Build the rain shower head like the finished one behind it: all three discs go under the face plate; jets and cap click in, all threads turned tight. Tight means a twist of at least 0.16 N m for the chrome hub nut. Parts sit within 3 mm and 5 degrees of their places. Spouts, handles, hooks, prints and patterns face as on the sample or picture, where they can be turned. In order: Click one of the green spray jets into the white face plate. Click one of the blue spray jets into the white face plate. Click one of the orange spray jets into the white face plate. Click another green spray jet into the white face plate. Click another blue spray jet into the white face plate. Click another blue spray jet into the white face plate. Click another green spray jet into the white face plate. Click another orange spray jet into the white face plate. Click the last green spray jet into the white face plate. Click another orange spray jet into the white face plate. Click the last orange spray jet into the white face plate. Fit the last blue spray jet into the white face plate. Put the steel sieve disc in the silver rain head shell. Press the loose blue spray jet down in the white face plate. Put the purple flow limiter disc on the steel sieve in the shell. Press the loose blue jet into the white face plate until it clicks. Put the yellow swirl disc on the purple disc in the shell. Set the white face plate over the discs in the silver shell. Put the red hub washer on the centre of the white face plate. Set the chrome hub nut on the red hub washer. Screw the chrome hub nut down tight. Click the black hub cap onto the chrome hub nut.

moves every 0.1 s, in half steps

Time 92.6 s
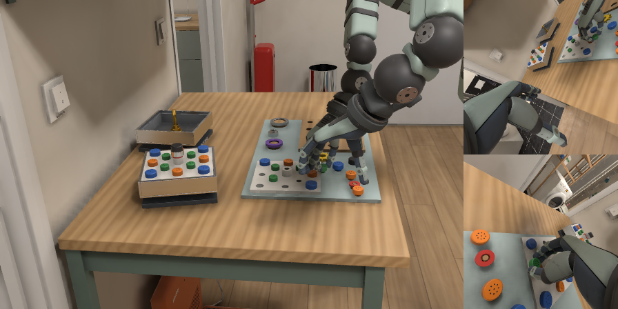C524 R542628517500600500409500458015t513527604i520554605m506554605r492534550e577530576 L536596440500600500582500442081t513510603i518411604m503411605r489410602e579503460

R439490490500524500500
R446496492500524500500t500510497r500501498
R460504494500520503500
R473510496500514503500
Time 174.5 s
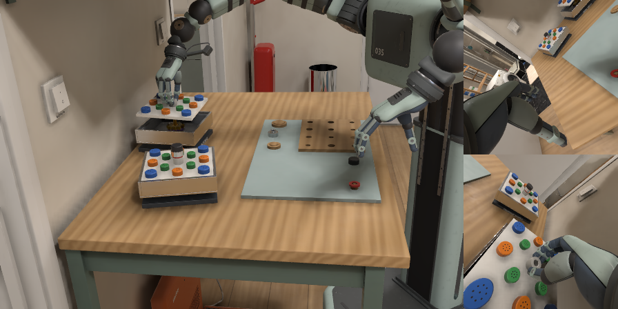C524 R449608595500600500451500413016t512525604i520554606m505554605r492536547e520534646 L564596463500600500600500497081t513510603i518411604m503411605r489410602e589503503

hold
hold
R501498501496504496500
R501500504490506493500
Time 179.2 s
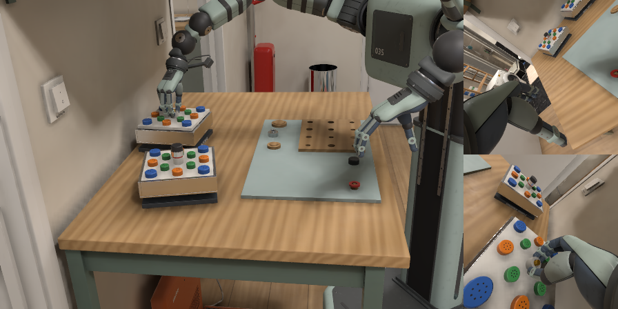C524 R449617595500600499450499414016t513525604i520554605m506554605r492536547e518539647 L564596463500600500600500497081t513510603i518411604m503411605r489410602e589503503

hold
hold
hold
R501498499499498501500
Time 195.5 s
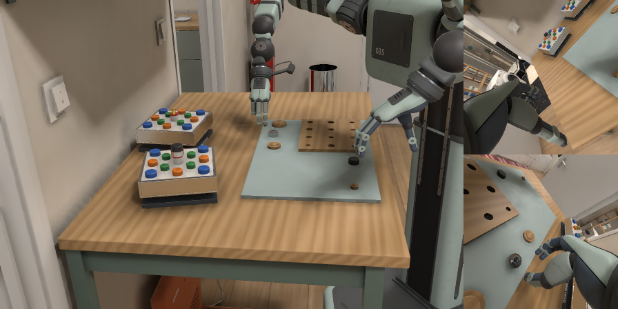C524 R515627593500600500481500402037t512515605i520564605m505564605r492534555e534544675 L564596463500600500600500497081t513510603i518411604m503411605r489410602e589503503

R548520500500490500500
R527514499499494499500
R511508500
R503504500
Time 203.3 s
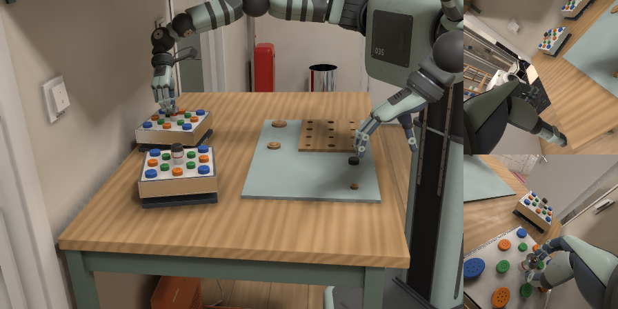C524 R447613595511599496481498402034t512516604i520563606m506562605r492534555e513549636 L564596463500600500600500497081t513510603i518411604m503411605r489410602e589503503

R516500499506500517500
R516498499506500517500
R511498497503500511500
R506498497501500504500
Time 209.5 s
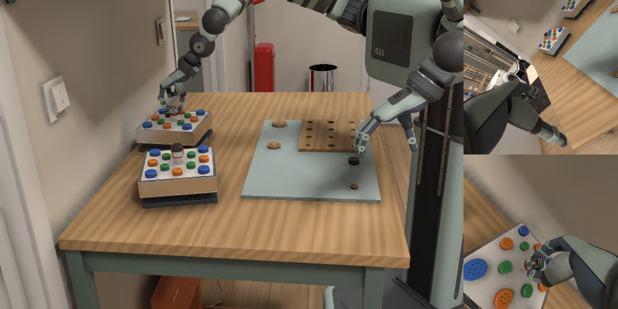C524 R449614595501600500405500532022t512521604i520557605m506556605r492534550e518529626 L564596463500600500600500497081t513510603i518411604m503411605r489410602e589503503

R501496496501606501500t504513497m499494498
R501496496501588501500t502506499i499497499m500497499
R503496494500558503500t500501500i500501500m500501500r500500501e506546409
R503496497499508501500t500500499
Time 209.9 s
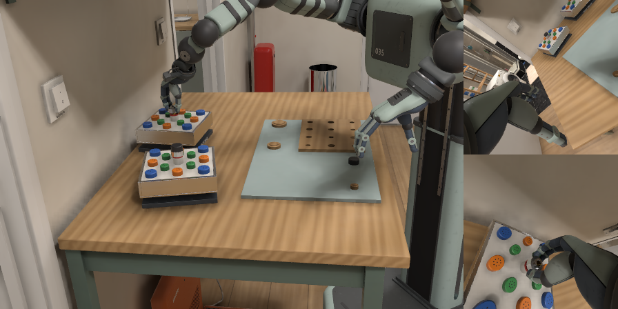C524 R449614594500600500435500576024t512521604i520557605m505558605r492534550e518539604 L564597463500600500600500497081t513510603i518411604m503411605r489410602e589503503

R503496500500458500500t500499500i500501500m500500499
R506498503500428500500t500498500i500502500m500500499
R506498503499412499500t500498500i500503500m500501500
R503500503499404499500t499498500m500501500
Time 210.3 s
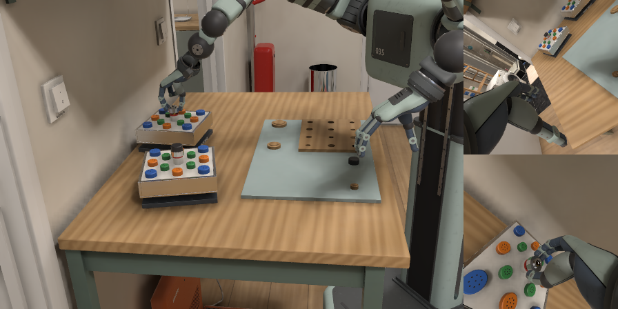C524 R449614594500600500404500529029t512519604i520560605m505560605r492534550e518529619 L564596463500600500600500497081t513510603i518411604m503411605r489410602e589503503

R503500500499400499500m501501500
R503500500499400499500t500499500
R503498503499398499500m500501500r500500502
R501498504497398500500
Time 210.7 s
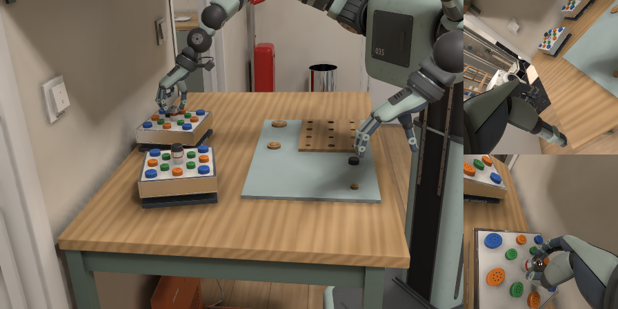C524 R450614594501600501407501464030t511518604i520560605m506561605r492534551e521527638 L564596463500600500600500497081t513510603i518411604m503411605r489410602e589503503

R500498503499398501500
R499500501500400500500t501501500i500498500m500498500r500500504
R499498499500400500500t501504500i500496500m500495500
R501498499499412501500i500496500
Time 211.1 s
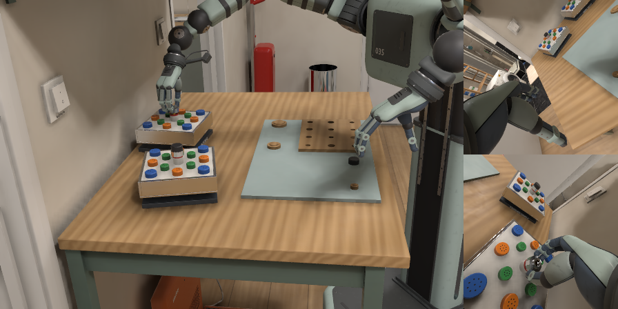C524 R449614595500600500465500406026t512520604i520558605m506558605r492534555e518535641 L564596463500600500600500497081t513510603i518411604m503411605r489410602e589503503

R504500501500462500500
R506500500499518499500
R507498499499566499500t501508499i499495499m500497499r500500498
R506498500500596500500t502515496i499493498m499494497
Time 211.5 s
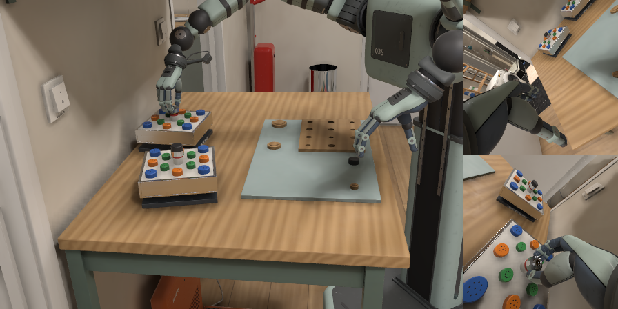C524 R449614595501600500445500417023t511521604i520557605m506557605r492534554e518534642 L564596463500600500600500497081t513510603i518411604m503411605r489410602e589503503

R506496500501606501500t502516496i499493498m499493497r500500497e516464501
R506496497501606501500t503516496i499491498m500491497
R504496499501608501500r500500498
R503496497501608501500r500500498
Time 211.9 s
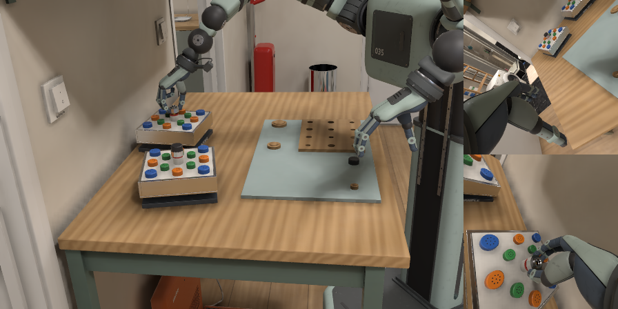C524 R449614595500600500404500472021t511523604i521557605m506556605r492534552e521527638 L564596463500600500600500497081t513510603i518411604m503411605r489410602e589503503

R504496496501606501500r500500498
R504496496501606501500
R501496496501606501500t504513496m499492497r500500498
R501496496501600501500t503510497i498494498m499495498
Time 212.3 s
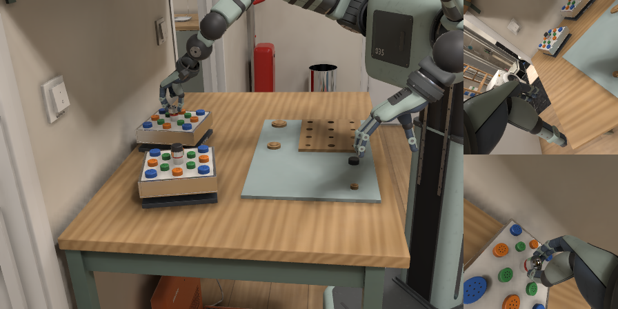C524 R449614595500600500412500547021t511522604i521556605m506556605r492534550e518530616 L564596463500600500600500497081t513510603i518411604m503411605r489410602e589503503

R501496496499578501500t501504499i500498499m500499499r500501500
R503496494499546501500t500501500i500501500m501501500r500500501
R503496497500496500500t501500500i501501500m501501500e504496490
R503496500500454500500t501500500i500501500
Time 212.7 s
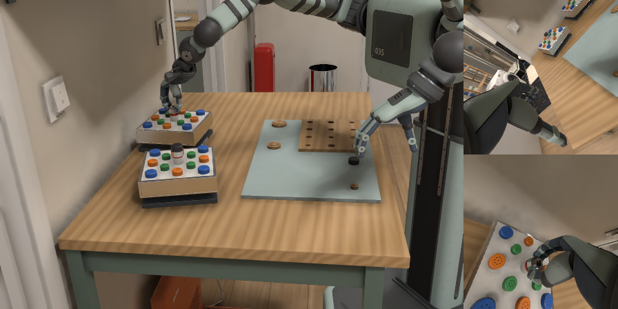C524 R449614594500600500431500573025t510521604i521558605m506559605r492534550e518536604 L564596463500600500600500497081t513510603i518411604m503411605r489410602e589503503

R504496501500430500500t501499500i500501500m500500499
R504498501499416499500t500497500i500503500m500502500
R504500501499406499500t500496500i500504500m500502500
R503500503497400500500t500497500i500503500m500502500
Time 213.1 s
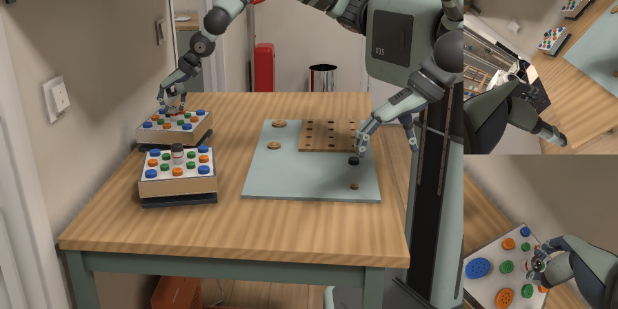C524 R450614594501600500401500511031t511518604i521561605m506561605r492534550e520526623 L564596463500600500600500497081t513510603i518411604m503411605r489410602e589503503

R503500503497400500500t501499500m500501500r500500502
R501500504500398500500
R500498503500398500500i499500500r500500503
R499498501499398499500t501500500r500500503
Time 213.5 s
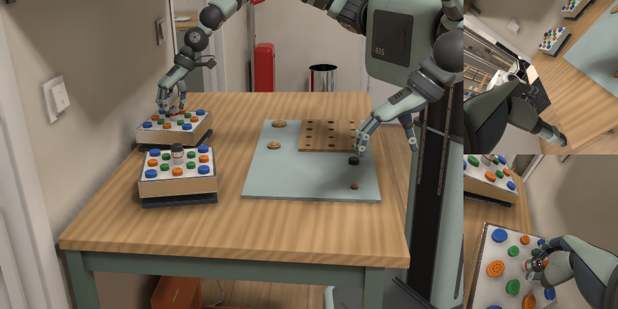C524 R449614594500600500420500439032t511517604i521562605m506562605r492534553e521526639 L564596463500600500600500497081t513510603i518411604m503411605r489410602e589503503

R500498500499398499500t501502500i499497500m499498500r500500503
R500498500499398501500t501504500i500495500m499495500
R501498501499412501500t501504500i500495500m500495500
R504500501500462500500t500504500i500496500m500496500
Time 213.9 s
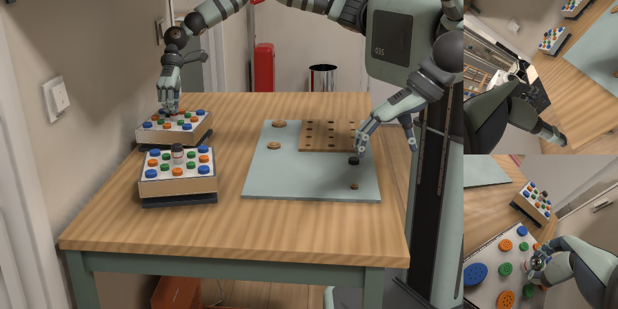C524 R449614595500600500475500403025t513520604i520558606m505557605r492534555e517537639 L564596463500600500600500497081t513510603i518411604m503411605r489410602e589503503

R504500499500518500500t500502500i499498500m500499500
R506498500500566500500t500509498i499496498m500497498r500500499
R506498500500596500500t501516496i499493498m500494497r500500497e523456514
R504498501500606500500t502516496m500493497
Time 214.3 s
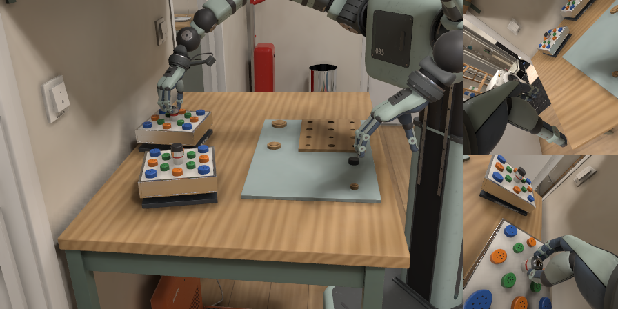C524 R449614594500600500429500429022t511522604i520557605m505558605r492534553e520530641 L564596463500600500600500497081t513510603i518411604m503411605r489410602e589503503

R503496500501604501500t503515496i499492498m500491497
R503496497501608501500i499491498m499490497r500500498
R503496497501608501500t502514496r500500498
R503496497501606501500r500500498
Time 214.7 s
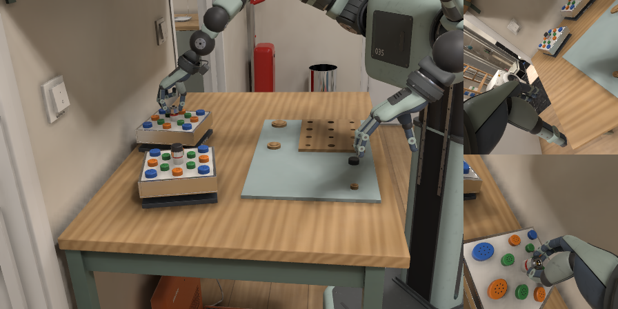C524 R449614594500600500400500492022t512522604i520556605m505557605r492534551e521525631 L564596463500600500600500497081t513510603i518411604m503411605r489410602e589503503

R501496499501606501500
R501496499501608501500t502515496m500491497r500500498
R501496499500602500500
R504496499499578501500
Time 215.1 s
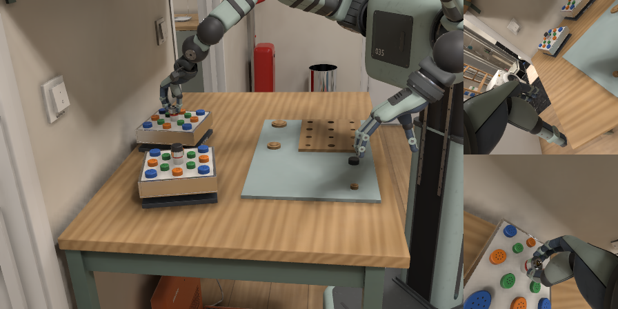C524 R449614594500600500428500569022t512522604i520556605m505557605r492534549e519533608 L564596463500600500600500497081t513510603i518411604m503411605r489410602e589503503

R504496499499548501500i499493498r500501499
R504496499500522500500
Rt502513496i498494498m500492497
Rt502512497r499501499
